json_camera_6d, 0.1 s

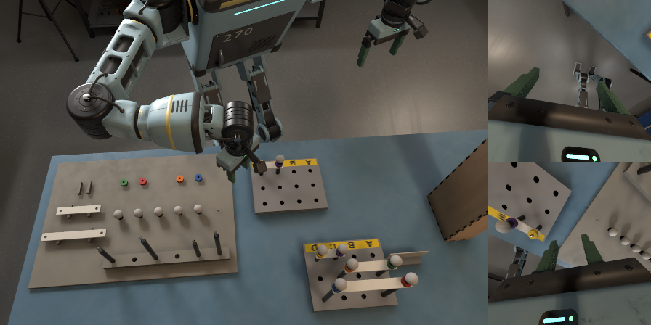R -15 23 913, 0 52 85, -64 65 -40, 45. L 395 -316 1013, 0 53 85, -90 37 -23, 110. Base. Camera 923, 0 -53 -85
{"right": {"position": [-0.015, 0.023, 0.913], "rotation": [0.766, 0.548, -0.335, -0.643, 0.652, -0.403], "gripper": 0.045}, "left": {"position": [0.395, -0.316, 1.013], "rotation": [0.437, 0.764, -0.475, -0.900, 0.369, -0.233], "gripper": 0.110}, "base": [0.000, 0.000, 0.000]}

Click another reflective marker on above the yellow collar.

{"right": {"position": [-0.062, 0.054, 0.914], "rotation": [0.766, 0.549, -0.335, -0.643, 0.650, -0.405], "gripper": 0.045}, "left": {"position": [0.395, -0.316, 1.013], "rotation": [0.437, 0.764, -0.474, -0.900, 0.370, -0.232], "gripper": 0.110}, "base": [0.000, 0.000, 0.000]}
